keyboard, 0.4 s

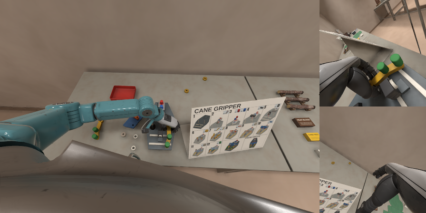R 450 129 204, 0 100 0, 26 0 97, 96, tips 15 -12 123, 21 106 124, 4 106 125. L 48 598 236, 0 100 0, -100 0 4, 33, tips 15 -23 125, 23 -71 126, 7 -71 125. Base. Head 15 57. Camera 1426, 0 84 54, 100 0 0

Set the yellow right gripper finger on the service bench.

L> f1 x11 thumb 0 -6 0 index 0 7 0 middle 0 3 1
